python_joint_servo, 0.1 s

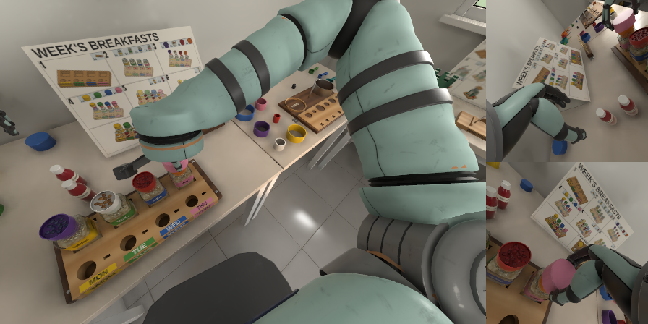R joints 122 45 -93 125 -140 92 -99, 448 -8 938, -1 0 -100, 100 6 -1, 51, tips 12 7 105, 18 72 105, 4 70 105. L joints 57 55 0 94 120 -121 23, 562 298 994, 1 0 -100, -65 76 -1, 54, tips 13 -6 105, 18 -72 106, 4 -73 106. Torso joints 168. Base. Head -25 44. Camera 182 -34 1271, 48 -31 -82, -42 -90 10
right.servo_j([2.128, 0.783, -1.629, 2.182, -2.451, 1.600, -1.721])
right.gripper.move(0.051)
right.move_thumb(0.012, 0.007, 0.105)
right.move_index(0.018, 0.072, 0.105)
right.move_middle(0.004, 0.070, 0.105)
left.servo_j([0.994, 0.960, -0.002, 1.648, 2.095, -2.116, 0.407])
left.gripper.move(0.054)
left.move_thumb(0.013, -0.006, 0.105)
left.move_index(0.018, -0.072, 0.106)
left.move_middle(0.004, -0.073, 0.106)
torso.move(0.168)
base.move(0.000, 0.000, 0.000)
head.move(-0.440, 0.764)

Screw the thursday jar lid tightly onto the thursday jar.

right.servo_j([2.112, 0.771, -1.643, 2.181, -2.475, 1.595, -1.704])
right.gripper.move(0.037)
right.move_thumb(0.013, 0.023, 0.103)
right.move_index(0.018, 0.062, 0.105)
right.move_middle(0.004, 0.064, 0.104)
left.gripper.move(0.055)
left.move_index(0.018, -0.073, 0.106)
